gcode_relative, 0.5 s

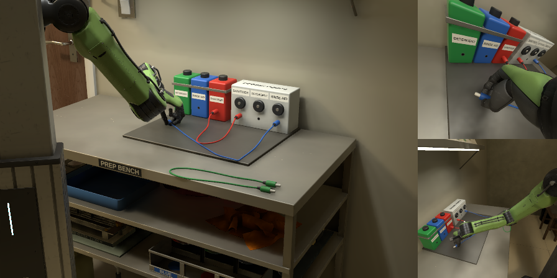R 466 -463 26, 17 4 -99, 13 -99 -2, 11, tips 15 33 124, 24 58 125, 5 60 124, -10 40 59. Base. Camera -1408 -276 654, 92 -16 -35, -17 -98 0

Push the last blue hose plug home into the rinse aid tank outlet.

G91 G1 X5.5 Y-7.6 Z39.1 A-1.1 B-2.4 C-5.0 S0.0
M100 (ring) 0.0 1.3 -2.5
